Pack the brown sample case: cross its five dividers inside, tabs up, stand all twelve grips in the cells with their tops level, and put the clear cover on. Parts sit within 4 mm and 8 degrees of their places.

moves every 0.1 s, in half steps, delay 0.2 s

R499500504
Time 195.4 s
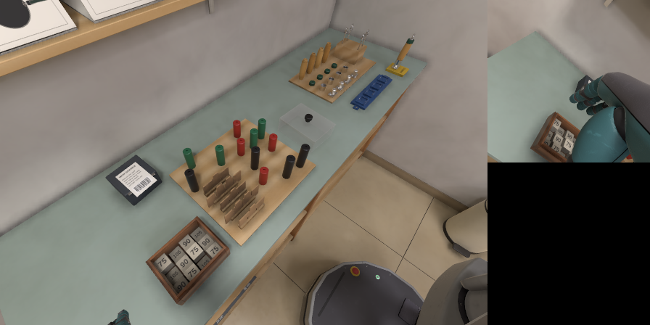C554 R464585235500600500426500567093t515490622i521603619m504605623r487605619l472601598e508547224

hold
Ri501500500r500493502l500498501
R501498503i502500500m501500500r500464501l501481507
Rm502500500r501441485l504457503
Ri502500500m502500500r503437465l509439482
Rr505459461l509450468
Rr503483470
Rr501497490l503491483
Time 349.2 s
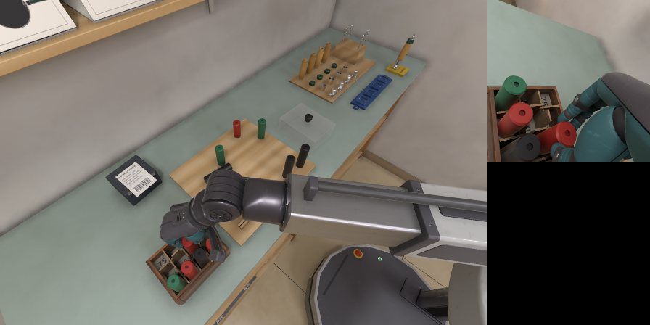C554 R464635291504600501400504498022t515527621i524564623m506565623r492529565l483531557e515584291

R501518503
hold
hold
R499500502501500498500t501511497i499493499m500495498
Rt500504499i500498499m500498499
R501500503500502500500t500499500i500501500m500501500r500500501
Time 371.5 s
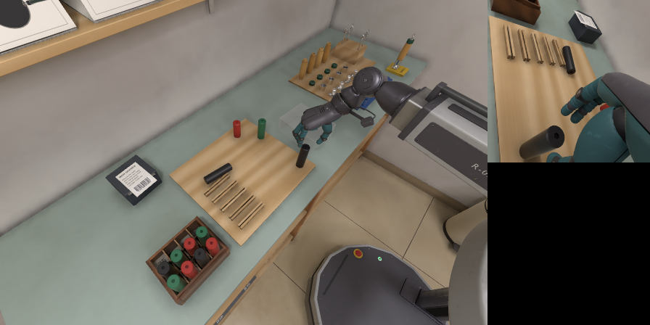C554 R551634369500600500400500495047t515516622i524579623m507578623r492531578l482532570e592585354

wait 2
R497522501t500503500i499496500m500496500
R495542503501498503500t500506500i499493500m500493500
R497540503t500510500i500490500m500490500
R499524502500500500500t500510500i500489500m500489500
R500512500t500510500i500494500m500495500
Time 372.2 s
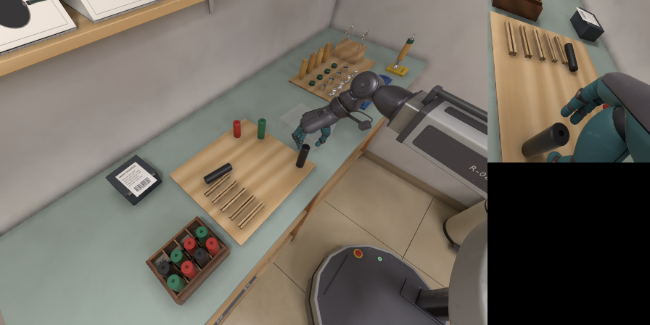C554 R550638369500600500400500495042t515518622i524575623m507575623r492531578l482532570e592588354

Rt500502500i500495500m500495500
Ri500496499m500498499
Rt501505498i499493499m499495498r500499497l500500499
Rt502512496i499492498m499494497r500499496l501499497
Rt502515495m500494498l501499496
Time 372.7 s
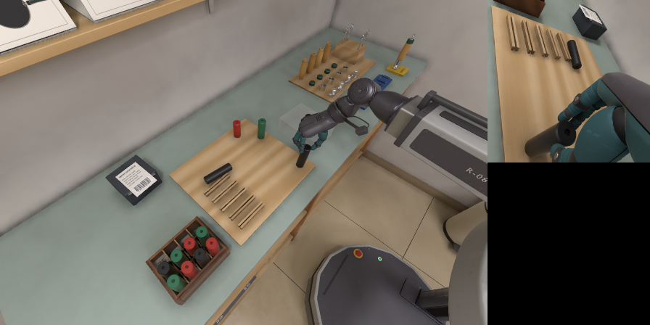C554 R550642369500600500400500495025t515526622i524566623m507566623r492531578l482532570e592591353

Rt502516495i499492498m500493498r500499496l502499496
Ri499491498r500499496l502500496
R499486502t501514496r500499496l501500496
R499464502r500499496l501499496
R496436499r500499496l500499496
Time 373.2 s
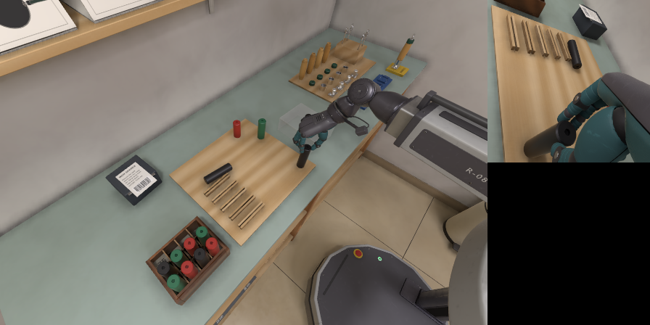C554 R550642369500600500400500495022t515527621i524565623m506565623r492530574l484531564e592591353

R489410494r500499496
R476400483r500499496l500500498
R459404471r500499496
R440420459
R427438448499502502500r500500496l500501499
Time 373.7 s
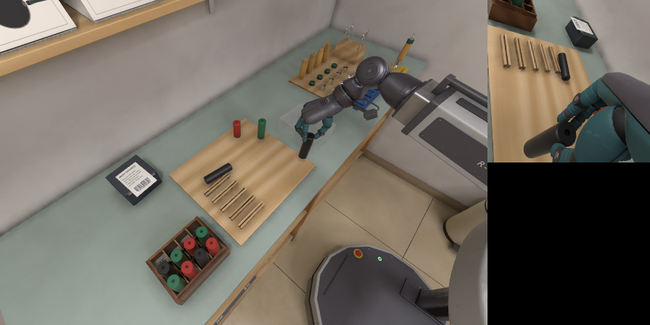C554 R548624367500600501400500495022t515527621i524564623m506565623r492529569l484530559e590577352

R417456440
R414474435
R411486434
R409494433
R409498433
